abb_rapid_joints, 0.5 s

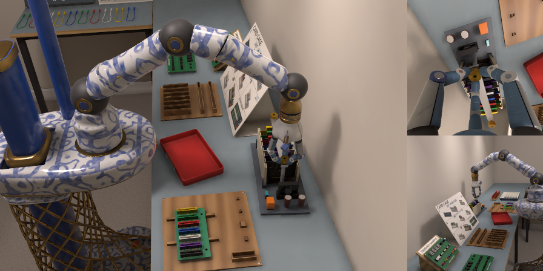R joints 12 49 -2 71 2 61 -145, 619 -137 145, -1 0 -100, -64 77 1, 19, tips 0 -18 145, 16 8 146, -15 9 145. Torso joints 575. Base. Camera 320 -1063 1003, 5 78 -63, 100 -9 -3
MoveAbsJ [12.5,48.8,-2.3,70.5,1.9,61.1,-144.9], vmax, fine, tool0;
g_MoveTo 19.4;
Set_thumb [0.0,-18.1,145.1];
Set_index [15.5,7.9,145.6];
Set_middle [-14.9,9.3,145.3];
Set_torso [574.8];
Set_base [0.0,0.0,0.0];

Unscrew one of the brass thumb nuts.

MoveAbsJ [14.0,49.0,0.8,70.0,-0.7,61.6,-156.0], vmax, fine, tool0;
g_MoveTo 24.9;
Set_thumb [0.0,-21.8,145.6];
Set_index [17.9,8.9,145.6];
Set_middle [-17.8,10.4,145.7];
Set_base [0.1,0.1,0.0];
